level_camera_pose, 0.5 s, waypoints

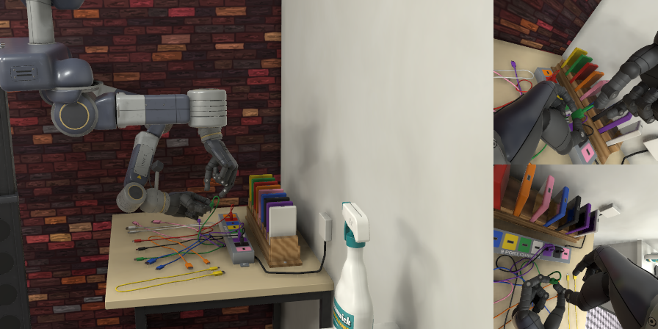R -94 548 1766, -36 92 -15, 89 30 -34, 17, tips 15 25 125, 15 69 126, 7 43 74, -10 40 66, -22 39 60. L -101 612 1779, 93 29 -23, -20 -11 -97, 5, tips 18 -33 106, 19 -59 108, 7 -45 63, -10 -43 56, -22 -42 51. Base. Camera 739, 0 26 97, 100 1 0
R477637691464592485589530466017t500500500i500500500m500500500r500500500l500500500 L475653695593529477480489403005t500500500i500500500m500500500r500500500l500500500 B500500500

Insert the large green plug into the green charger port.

R474642691469594488590526465007t500507500i500494500m499499500l500499500 L475653695593529477480488403000t500498498i501505498m500501502r500500501l501501501
